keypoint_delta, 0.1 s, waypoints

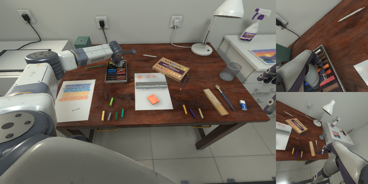R 337 244 196, 0 100 0, 47 0 88, 96, tips 15 -12 123, 21 106 124, 4 106 125, -13 107 122, -28 104 102. L -121 564 658, 1 99 -12, 13 -12 -98, 0, tips 18 -35 107, 19 -55 108, 6 -44 67, -9 -42 59, -22 -41 53. Base. Camera 1325, 0 78 63, 100 0 0

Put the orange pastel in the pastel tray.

R500500501 L500497499501500498499500506t500504501i500497499m500500500r500501500l500501502 B500500500
